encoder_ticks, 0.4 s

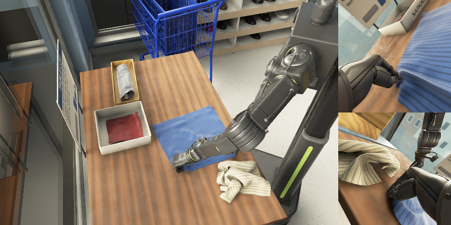R joints 13 -6 -86 79 -9 -36 37, 202 281 817, 0 29 -96, 46 85 26, 0, tips 12 31 105, 16 41 105, 3 40 106, -10 38 102, -23 40 92. L joints 67 73 -127 95 -7 -31 121, 406 451 815, 2 1 -100, -95 -30 -2, 0, tips 11 -39 102, 18 -38 104, 3 -38 105, -11 -38 102, -23 -40 92. Torso joints 842. Base. Camera 133 1060 1906, 31 -60 -74, -90 -43 -3
2192,1976,1067,2947,1945,1633,2465,0,12,31,105,16,41,105,3,40,106,-10,38,102,-23,40,92,2806,2876,608,3128,1965,1697,3429,0,11,-39,102,18,-38,104,3,-38,105,-11,-38,102,-23,-40,92,842,0,0,2048

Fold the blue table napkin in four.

2192,1977,1067,2947,1945,1633,2466,0,15,53,95,16,28,100,4,32,102,-10,39,102,-23,40,92,2805,2909,643,3161,2011,1695,3357,0,15,-54,95,16,-26,99,4,-32,102,-11,-38,102,-23,-40,92,841,0,0,2048
